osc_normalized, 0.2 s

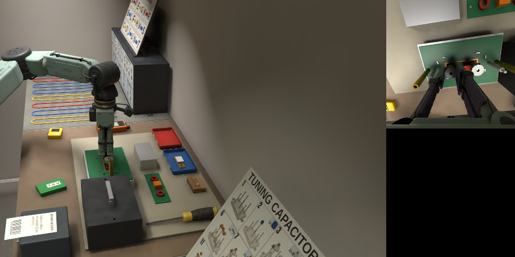R 609 63 92, 0 0 -100, -14 -99 0, 23. Base. Camera 473 -1078 750, 31 84 -45, 95 -31 7

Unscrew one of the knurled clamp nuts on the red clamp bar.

[-0.002, 0.001, 0.000, 0.000, 0.000, 0.614, 0.80, 0.000, 0.000, 0.000]
